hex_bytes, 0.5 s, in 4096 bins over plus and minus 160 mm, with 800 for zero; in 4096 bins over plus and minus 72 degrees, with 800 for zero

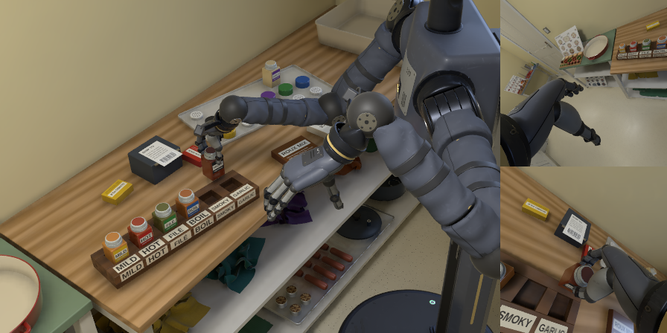R -181 1113 1506, 0 100 0, -66 0 76, 42, tips 15 17 124, 24 74 125, 7 74 126, -10 43 55, -22 42 51. L 48 774 887, 0 100 0, 100 0 -2, 96, tips 15 12 123, 21 -106 124, 4 -106 125, -13 -107 122, -28 -104 102. Base. Camera 1238, -4 61 79, 100 6 0

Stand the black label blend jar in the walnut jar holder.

AE25638168067FD7D9B72800800800800800800800800800800800800800800800800800800800800800000800800800800800800800800800800800800800800800800800800
